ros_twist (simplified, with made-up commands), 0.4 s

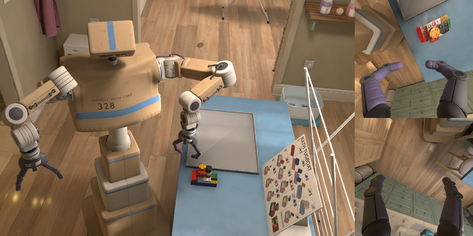R 406 -395 367, 0 0 -100, 0 100 0, 126, tips 0 -74 146, 0 74 147. L 342 233 203, 1 0 -100, 75 66 0, 45, tips 0 31 131, 0 -30 131. Base. Camera 1354 -312 1431, -68 33 -66, 40 92 5

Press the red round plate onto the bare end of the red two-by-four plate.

right_twist: {linear: {x: 0.000, y: -0.002, z: -0.001}, angular: {x: 0.00, y: 0.00, z: 0.00}}
right_gripper: {position: 0.126}
right_thumb: {thumb_x: 0.000, thumb_y: 0.000, thumb_z: 0.000}
right_index: {index_x: 0.000, index_y: 0.000, index_z: 0.000}
left_twist: {linear: {x: -0.040, y: -0.069, z: 0.040}, angular: {x: 0.00, y: 0.00, z: 0.00}}
left_gripper: {position: 0.045}
left_thumb: {thumb_x: 0.000, thumb_y: 0.000, thumb_z: -0.002}
left_index: {index_x: 0.000, index_y: 0.000, index_z: 0.000}
cmd_vel: {linear: {x: 0.000, y: 0.000}, angular: {z: 0.000}}
